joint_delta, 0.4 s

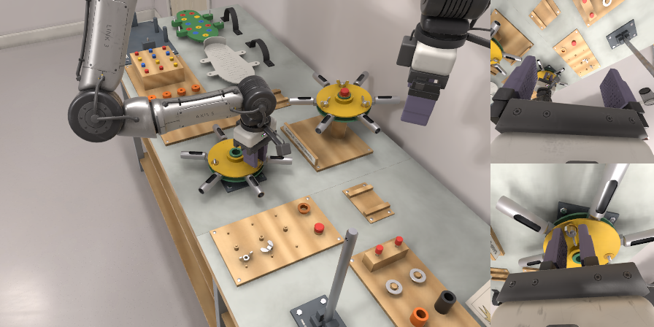R joints 5 35 -54 119 24 -92 60, 262 -153 74, 0 0 -100, 0 -100 0, 20. L joints 73 -10 -65 57 60 -103 80, 579 -120 374, 0 0 -100, 36 -93 0, 94. Torso joints 506. Base. Camera 755 -727 756, -49 54 -68, 74 68 0

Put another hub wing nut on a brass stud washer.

R620541482453611518250500 L500500500500500500500500 B500500500
